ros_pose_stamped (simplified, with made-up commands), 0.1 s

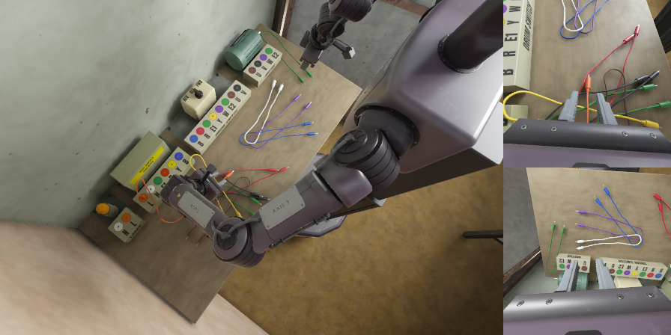R 332 -90 1145, 12 -6 -99, -15 99 -8, 30. L 367 344 889, -10 -57 -82, -98 17 0, 30. Base. Camera 173 486 1939, 11 -23 -97, -81 -59 5
right_pose: {position: {x: 0.3321, y: -0.0900, z: 1.1446}, orientation: {x: -0.078, y: 0.994, z: -0.037, w: 0.060}}
right_gripper: {position: 0.0299}
left_pose: {position: {x: 0.3666, y: 0.3443, z: 0.8893}, orientation: {x: 0.612, y: -0.730, z: 0.196, w: 0.231}}
left_gripper: {position: 0.0303}
base: {forward: 0.0000, left: 0.0000, turn_left: 0.000}

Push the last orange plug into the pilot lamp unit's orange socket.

right_pose: {position: {x: 0.3320, y: -0.0902, z: 1.1447}, orientation: {x: -0.078, y: 0.994, z: -0.037, w: 0.060}}
left_pose: {position: {x: 0.3623, y: 0.3270, z: 0.8747}, orientation: {x: 0.620, y: -0.740, z: 0.169, w: 0.199}}
base: {forward: 0.0000, left: 0.0001, turn_left: 0.000}
